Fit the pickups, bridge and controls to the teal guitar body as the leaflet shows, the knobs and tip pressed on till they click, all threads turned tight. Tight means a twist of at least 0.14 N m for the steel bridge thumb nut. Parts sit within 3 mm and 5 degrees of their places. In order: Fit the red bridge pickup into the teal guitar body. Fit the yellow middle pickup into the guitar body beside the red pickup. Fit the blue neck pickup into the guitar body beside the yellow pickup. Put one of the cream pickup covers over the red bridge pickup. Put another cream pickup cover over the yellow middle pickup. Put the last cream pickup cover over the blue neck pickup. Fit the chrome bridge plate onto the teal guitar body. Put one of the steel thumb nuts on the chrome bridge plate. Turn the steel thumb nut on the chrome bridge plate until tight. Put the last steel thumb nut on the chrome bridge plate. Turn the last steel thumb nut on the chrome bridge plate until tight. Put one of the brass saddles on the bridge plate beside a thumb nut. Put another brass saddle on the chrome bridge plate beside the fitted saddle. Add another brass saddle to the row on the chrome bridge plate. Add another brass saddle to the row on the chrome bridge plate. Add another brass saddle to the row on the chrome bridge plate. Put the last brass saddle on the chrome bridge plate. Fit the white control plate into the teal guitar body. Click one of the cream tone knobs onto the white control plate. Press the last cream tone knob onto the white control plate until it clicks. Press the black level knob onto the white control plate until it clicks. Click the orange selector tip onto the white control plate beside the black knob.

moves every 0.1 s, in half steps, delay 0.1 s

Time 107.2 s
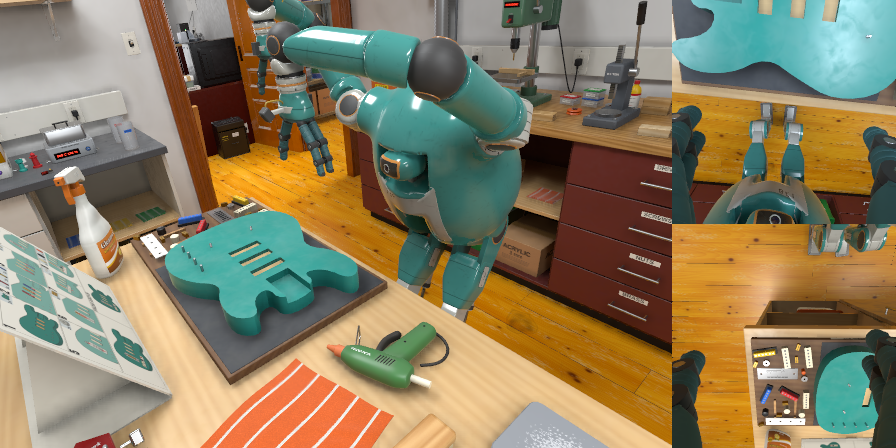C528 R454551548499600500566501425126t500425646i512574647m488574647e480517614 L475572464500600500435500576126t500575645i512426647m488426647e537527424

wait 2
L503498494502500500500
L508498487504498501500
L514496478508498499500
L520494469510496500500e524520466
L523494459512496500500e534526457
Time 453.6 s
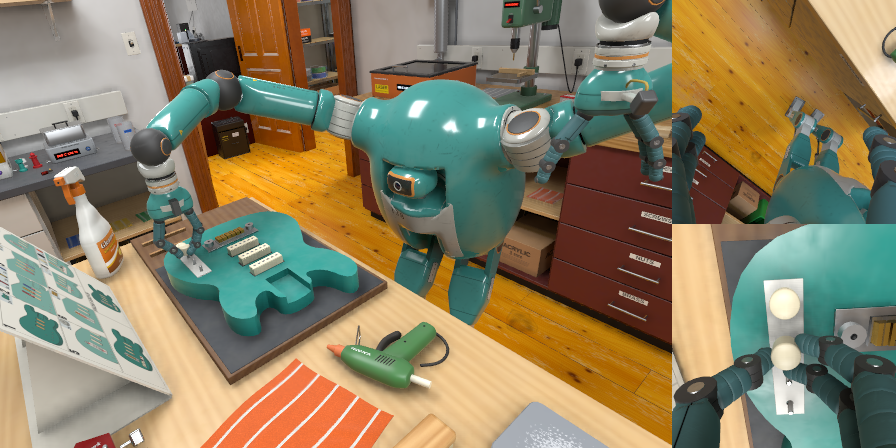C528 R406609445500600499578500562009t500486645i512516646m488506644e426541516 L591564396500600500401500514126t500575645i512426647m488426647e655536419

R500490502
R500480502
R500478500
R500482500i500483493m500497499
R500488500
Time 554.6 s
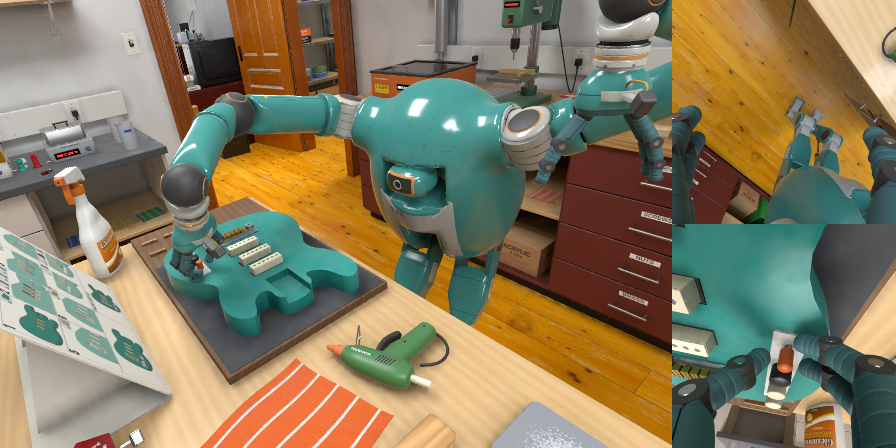C528 R419610430477590537437515424021t500480645i512517646m488519647e439549482 L591564395500600500401500514126t500575645i512426647m488426647e655535419

R498480502483502491500
R494480501478502486500
R492484501476502486500t500499500
R488492500474502483500t500502499i500498499m500497499
R484496497474502483500t500501501i500500501m500499500e476498543
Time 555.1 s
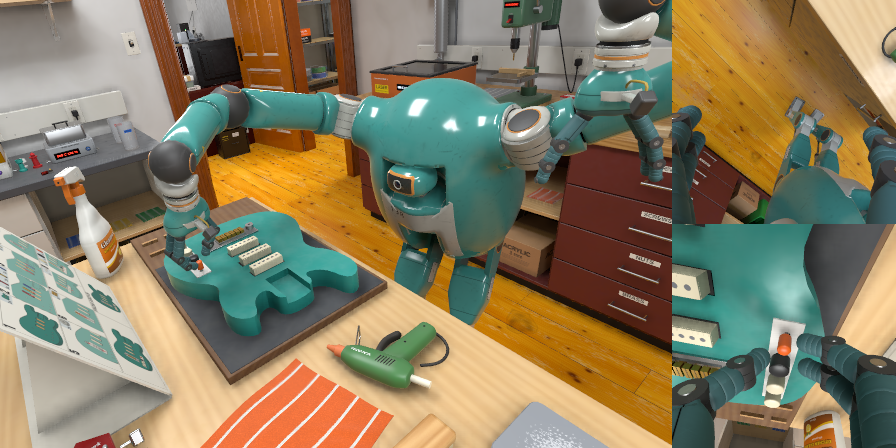C528 R418605430486596523437509423022t500480645i512518646m488519647e434546490 L591564395500600500401500514126t500575645i512426647m488426647e655535419

R484498497474502483500t500503499i500498499m500497499e480500543
R484500497476502486500t500507498i500495499m500494498e481504541
R486502498483502491500t500500501i500501500m500501500
R489500494491500494500t500498501i500502501m500502501
R492502497496500497500
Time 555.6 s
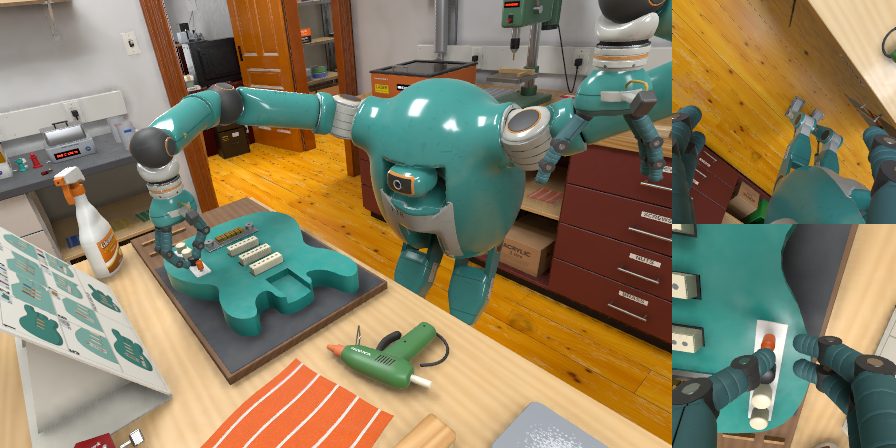C528 R414604429499600502436501423013t500485644i512515645m488514645e429546500 L591564395500600500401500514126t500575645i512426647m488426647e655535419

hold
hold
hold
R502504500
R502506498
R500508500
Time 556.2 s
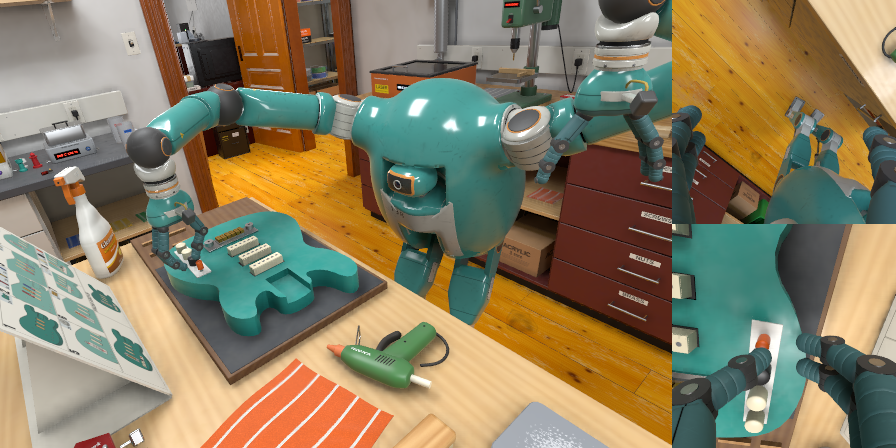C528 R414605428500600500436500423020t500481645i512518647m488517647e428547501 L591564395500600500401500514126t500575645i512426647m488426647e655535419

R500508500
R500510500
R498512500
R498514500t500499501
R498516500
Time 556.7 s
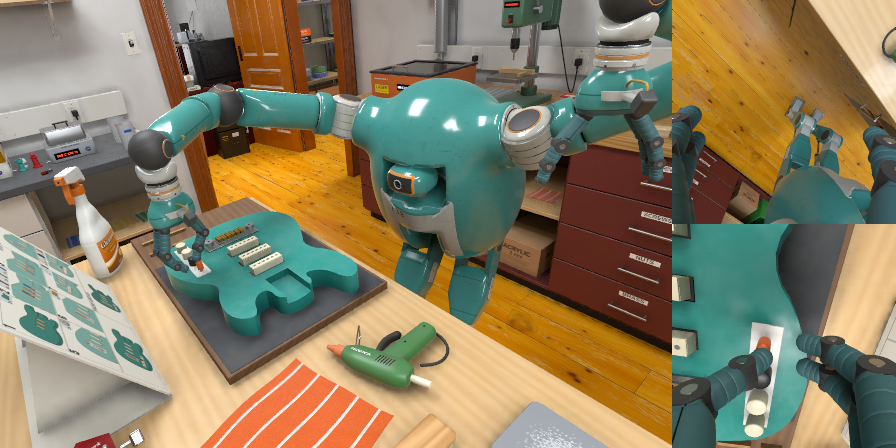C528 R414605428500600500436500423019t500482644i512518647m488517647e428547501 L591564396500600500401500514126t500575645i512426647m488426647e655535419

Rt500498502
Rt500497502
hold
Rt500497502
hold
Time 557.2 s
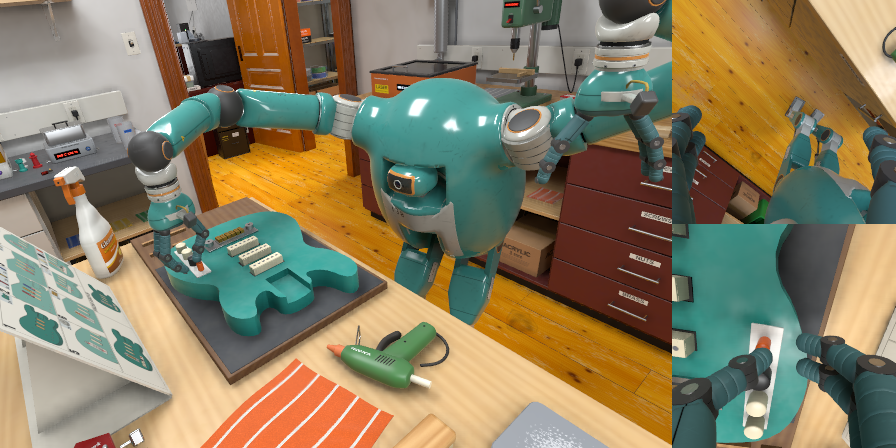C528 R414606428501600500436501423019t500482645i512518647m488517647e428548500 L591564395500600500401500514126t500575645i512426647m488426647e655535419

hold
R500504502t500497501
R500502502
R506496503
R513494508498502502500
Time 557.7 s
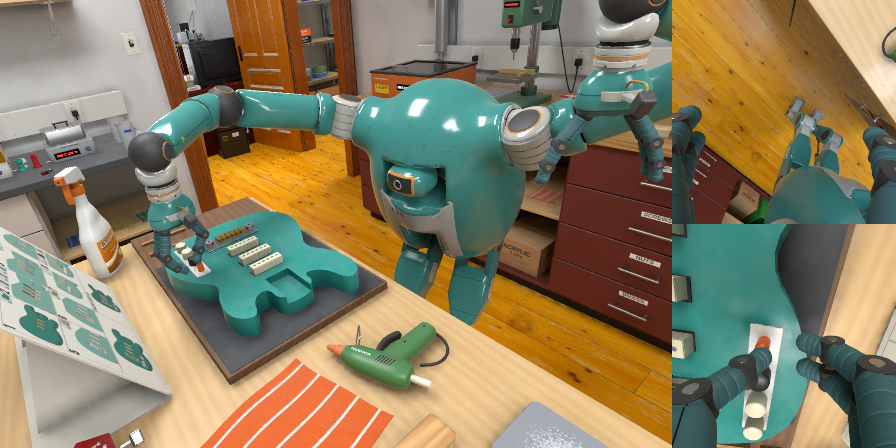C528 R414606428501600500436501423020t500481646i512518647m488518647e428548501 L591564395500600500401500514126t500575645i512426647m488426647e655535419

R518496511494502501500t500499500
R520502512492502501500t500501499
R515514509492504501500t500502499
R505522505492504501500
R502522502494502501500
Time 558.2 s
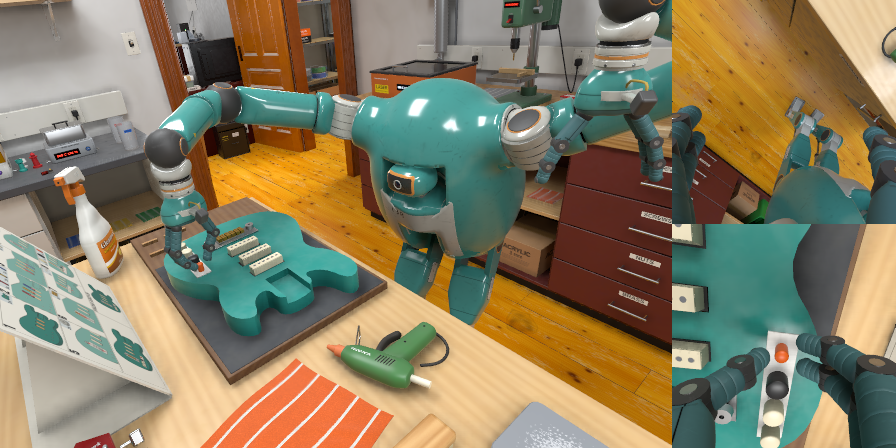C528 R418608431499600494434495425021t500480646i512518647m488517647e426547507 L591564395500600500401500514126t500575645i512426647m488426647e655535419

R500516500
hold
hold
Rt500504500i500496500m500496500
Rt500505500i500495500m500495500
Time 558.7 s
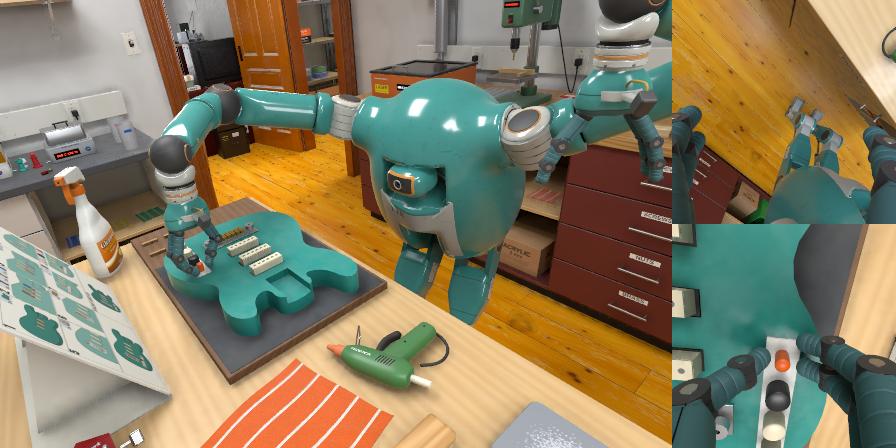C528 R418610431499600492434493425020t500481646i512518647m488517647e425548509 L591564395500600500401500514126t500575645i512426647m488426647e655535419

Rt500505500i500495500m500495500
Rt500505500i500495500m500495500
Rt500505500i500495500m500495500
Rt500500499i500495500m500495500
Rt500499500i500495500m500499500
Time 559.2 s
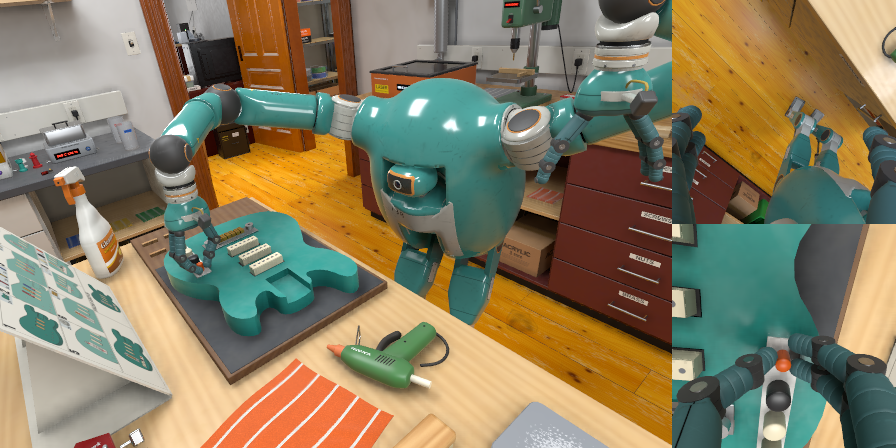C528 R418610431499600492434494425008t500486646i512511647m488511647e425548509 L591564395500600500401500514126t500575645i512426647m488426647e655535419

Ri500495500
R500502500t500504499i500499499m500497499
Rt500509497i500496498m500493498
Rt500513494i500494496m500489496
Rt500509496i500496498m500492497
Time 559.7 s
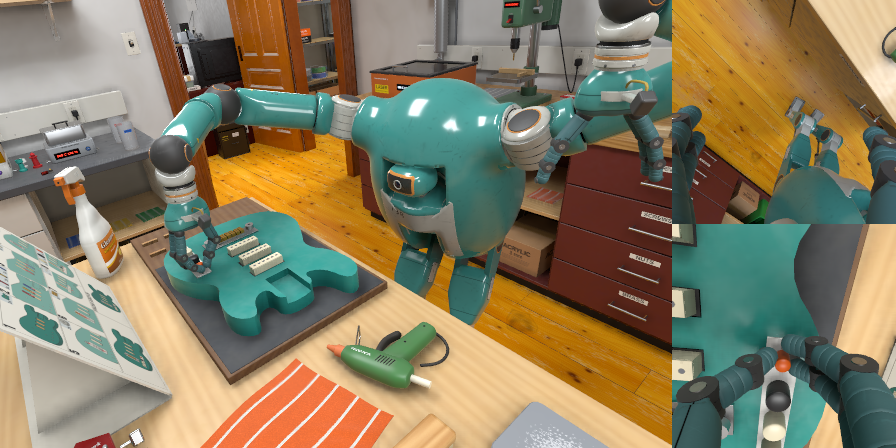C528 R418610431499600492434494425004t500487646i512505646m488510647e425548509 L591564395500600500401500514126t500575645i512426647m488426647e655535419

Rt500505498i500501500m500494497
hold
Ri500502501
R498498500
R498496500
hold
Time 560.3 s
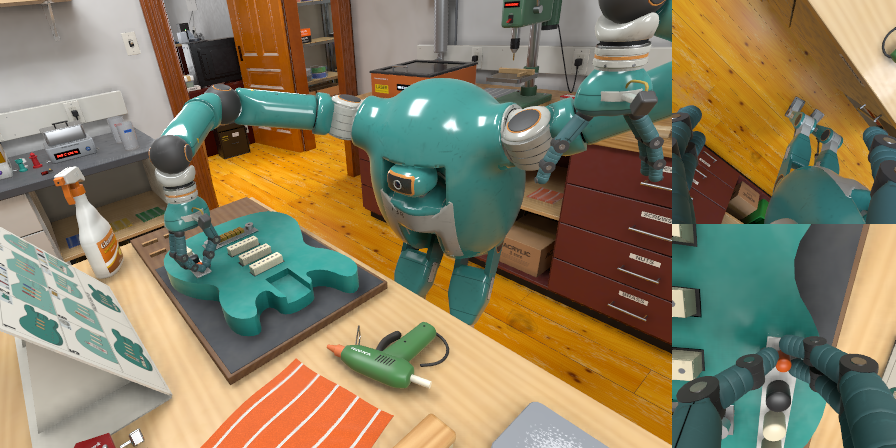C528 R418610431499600492434494425004t500487645i512505645m488510647e425548509 L591564395500600500401500514126t500575645i512426647m488426647e655535419

Rt500506498i500499500m500493498
R500498500t500508497i500498499m500492497
Rt500509496i500497499m500491497
Rt500511496i500497499m500490496
Rt500511495i500497498m500489495
Rt500509496i500498499m500491496
Rt500503499i500501500m500497499
Rt500499500i500503501m500501500
Rt500497500i500504501m500502500
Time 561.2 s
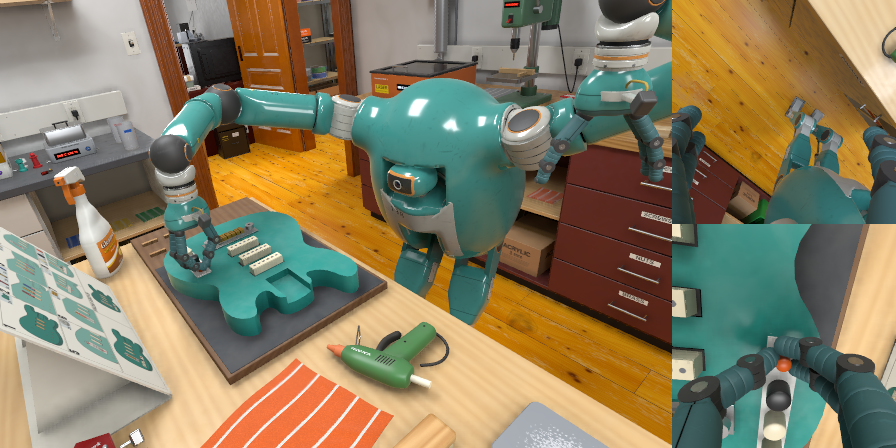C528 R418610431499600492434494425001t500487645i512501643m488510647e425548509 L591564395500600500401500514126t500575645i512426647m488426647e655535419

Rt500497500i500505501m500503500
Rt500496500i500505501m500504500
Rt500493500i500512502m500508500
Rt500496500i500512502
Rm500504500
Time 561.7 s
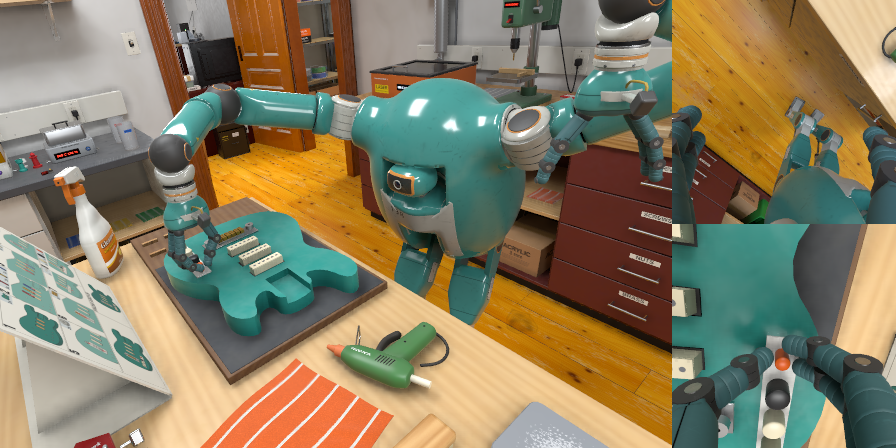C528 R418610431499600492434493425013t500482646i512508645m488515647e425548509 L591564395500600500401500514126t500575645i512426647m488426647e655535419

Ri500506501
R500498500
R500488500m500500499
R500472500
R502450500
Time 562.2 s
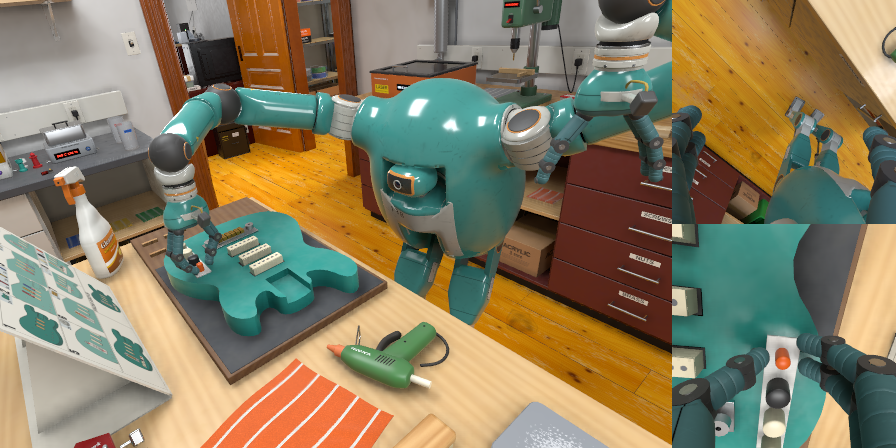C528 R418609431499600492434494425022t500479646i512518646m488519647e425547509 L591564395500600500401500514126t500575645i512426647m488426647e655535419

R507430505e509468506
R523414518e509460518
R539410531t500496500i500505500m500504500e509458530
R550424539t500488500i500513500m500513500
R556442542t500482500i500519500m500518500
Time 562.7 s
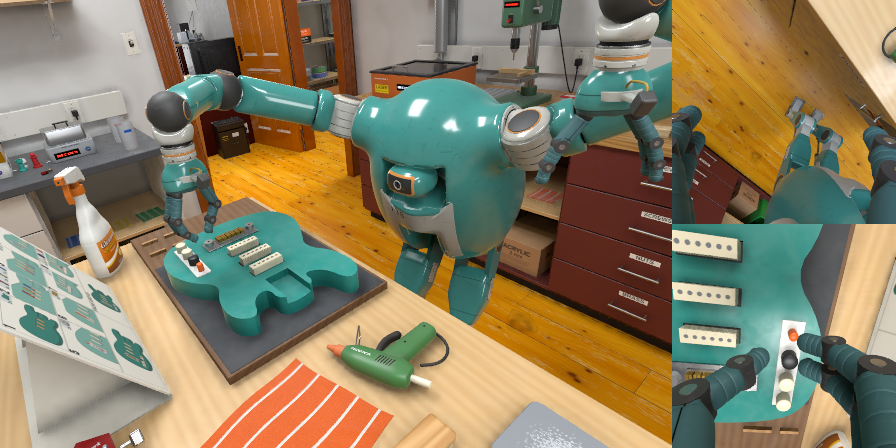C528 R423590435499600492434493425024t500479646i512519647m488520646e427539513 L591564395500600500401500514126t500575645i512426647m488426647e655536419

R548456537i500515500m500515500
R538468529
R527478521
R516486513
R507494505
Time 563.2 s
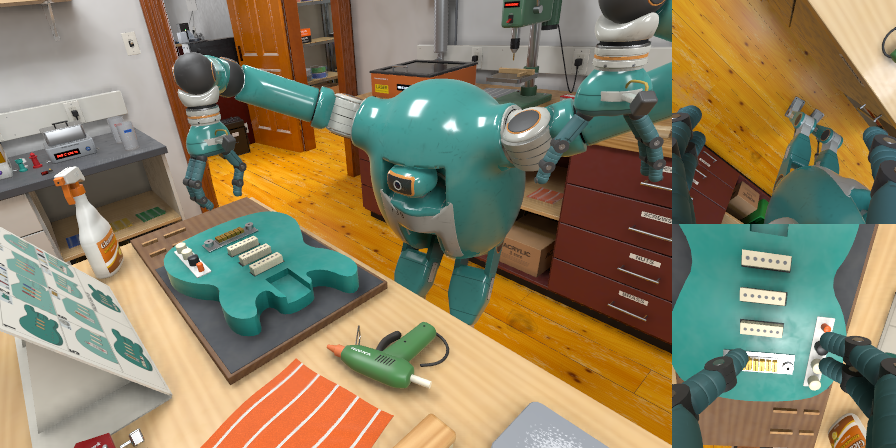C528 R435578444499600492434493425059t500461646i512537647m488537646e428534521 L591564395500600500401500514126t500575645i512426647m488426647e655536419

hold
hold
hold
hold
hold
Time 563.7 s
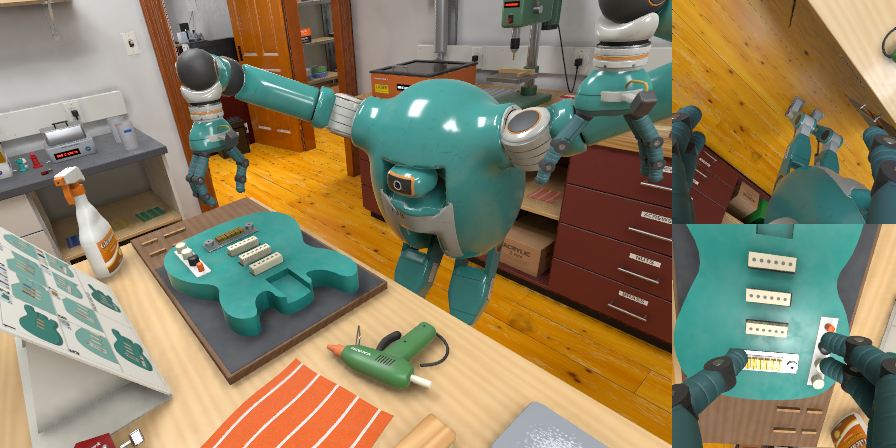C528 R436578445499600492434494425059t500461646i512537647m488537646e428534521 L591564395500600500401500514126t500575645i512426647m488426647e655536419

hold
hold
hold
hold
hold
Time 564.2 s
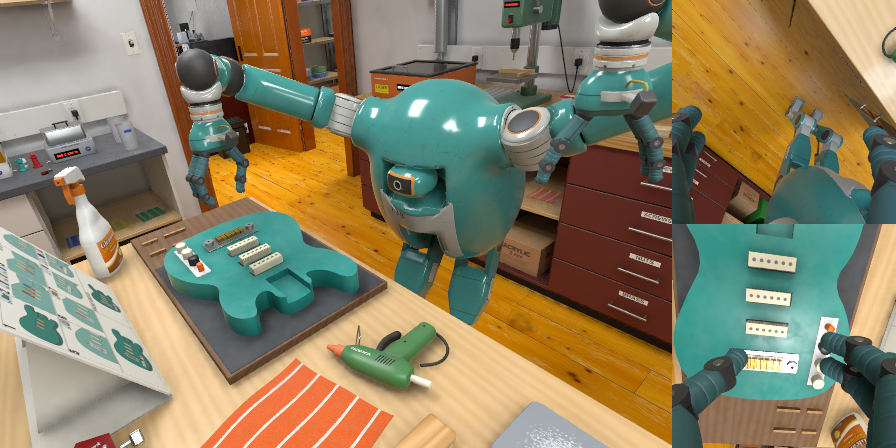C528 R436578445499600492434494425059t500461646i512537647m488537646e428534521 L591564395500600500401500514126t500575645i512426647m488426647e655536419

done
